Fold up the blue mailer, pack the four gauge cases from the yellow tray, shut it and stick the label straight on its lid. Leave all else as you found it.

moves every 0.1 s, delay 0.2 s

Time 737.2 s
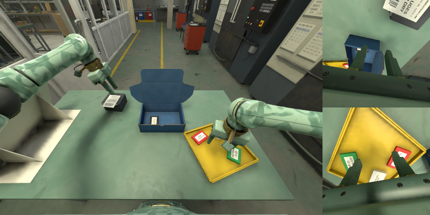C546 R563617302500600501410499543068e627553263 L435590365531595500502500600039e394547298 E500546

R549510499500505500500
R529506499500504500500
R510501499
R500499500500500499500
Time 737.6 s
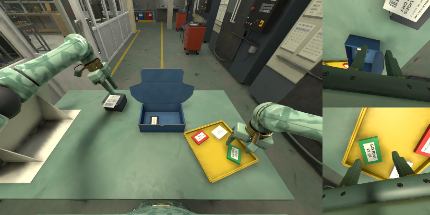C546 R585622302499600500413499550068e632550249 L435590365531595500502500600039e394547298 E500546

hold
R500503500500500500503
R500516499
R499528499
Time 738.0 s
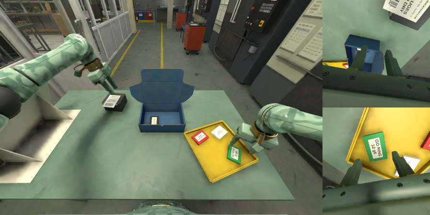C546 R586622302500600500413500550069e632550249 L435590365531595500502500600039e395547298 E500546

R500527500
R500520500
R500515499
R499514499
